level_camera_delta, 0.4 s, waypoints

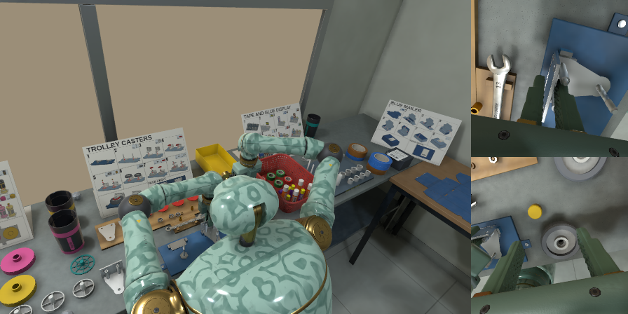R 113 751 860, 0 100 1, 84 0 54, 63. L -17 872 765, -1 100 -1, 55 0 -84, 14. Base. Camera 926, 6 58 81, 99 -10 0

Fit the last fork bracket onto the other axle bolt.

R500500500500500500500 L500487500499502500500 B500500500
